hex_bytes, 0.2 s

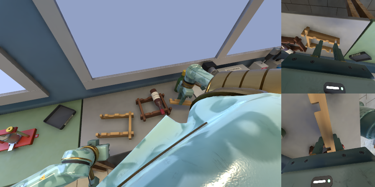R 253 592 400, -13 97 -22, 0 -22 -97, 33. L -176 550 119, 1 91 42, -100 4 -7, 35. Base. Head -45 52. Camera 689, 0 79 61, 100 0 0

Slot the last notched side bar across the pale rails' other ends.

5E885373C7276C791EFCF7007B777B84C7547A4AFA800800800800800
